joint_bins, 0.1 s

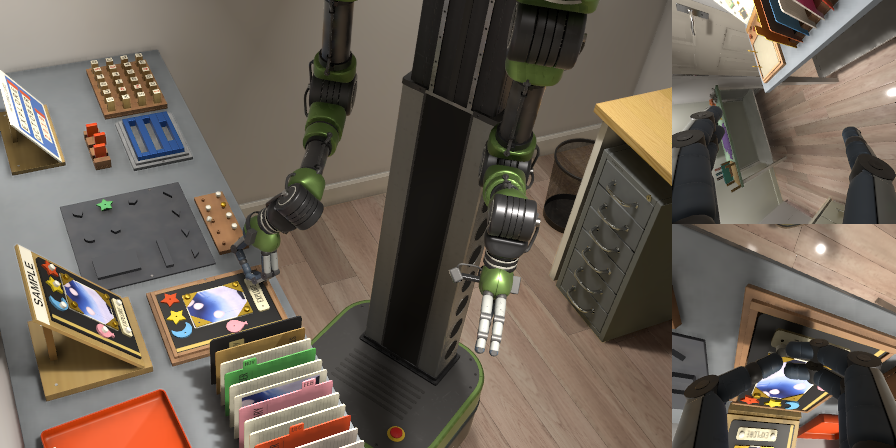R joints -26 -15 102 -43 -95 -54, 391 -179 27, 30 -4 -95, 8 100 -2, 1, tips 0 -10 129, 12 10 131, -12 7 130. L joints 26 -18 138 0 -110 -1, 404 374 240, 69 32 -65, -59 -28 -76, 126, tips 0 75 145, 12 -74 147, -12 -74 147. Torso joints 740. Base. Camera 1414 688 1434, -62 -40 -68, -60 80 8

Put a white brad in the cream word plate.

128 128 128 128 128 129 0 128 128 128 128 128 128 128 128 128 128 128 128 128 128 128 255 128 128 128 128 128 128 128 128 128 128 128 128 128
